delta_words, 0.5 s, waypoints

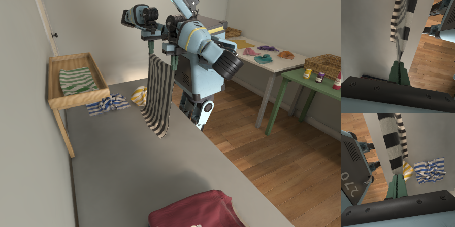R -119 383 1261, -3 100 -2, -89 -3 -45, 1. L 18 380 978, -3 100 -2, 90 4 44, 2. Base. Camera 1611, 0 56 83, 100 0 0

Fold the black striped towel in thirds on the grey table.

R right 30 up 44 away 16 tipaway 0 close 1 L right 32 up 43 away 15 tipaway 0 close 2 B500500500
